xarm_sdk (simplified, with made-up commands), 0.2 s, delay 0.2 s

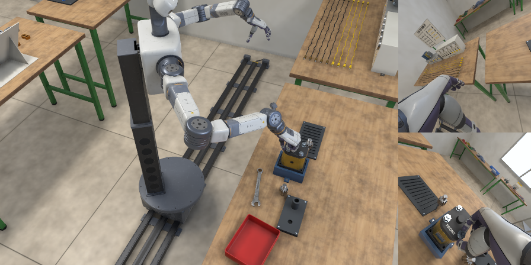R 534 -497 181, -1 0 -100, 96 -30 -1, 11, tips 15 28 124, 15 66 126, 7 43 70, -10 41 61, -22 40 55. L 590 205 298, 0 0 -100, -100 0 0, 96, tips 15 12 123, 21 -106 124, 4 -106 125, -13 -107 122, -28 -104 102. Base. Camera 9 -1438 1372, 9 68 -73, 99 -17 -3
right.set_servo_cartesian([533.5, -497.4, 181.2, -179.7, -0.1, 72.8])
right.set_gripper_position(98)
right.move_thumb(15.1, 28.4, 124.1)
right.move_index(15.4, 65.7, 125.6)
right.move_middle(6.7, 43.1, 69.9)
right.move_ring(-10.2, 41.2, 60.8)
right.move_little(-21.6, 39.8, 55.2)
left.set_servo_cartesian([589.9, 205.1, 297.8, -180.0, 0.0, -90.0])
left.set_gripper_position(850)
left.move_thumb(15.0, 12.0, 123.1)
left.move_index(21.1, -105.6, 124.2)
left.move_middle(4.0, -106.2, 125.3)
left.move_ring(-12.6, -106.9, 121.5)
left.move_little(-28.2, -104.4, 102.2)
base.move(0.0, 0.0, 0.0)

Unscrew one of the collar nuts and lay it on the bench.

right.set_servo_cartesian([534.9, -497.5, 181.4, -179.9, -0.1, 22.2])
right.set_gripper_position(102)
right.move_thumb(15.2, 28.0, 124.1)
right.move_index(15.3, 65.5, 125.5)
right.move_middle(5.7, 43.1, 74.1)
right.move_ring(-10.2, 40.7, 65.3)
right.move_little(-21.0, 39.4, 58.6)
left.set_servo_cartesian([590.4, 205.1, 297.6, -180.0, 0.0, -90.0])
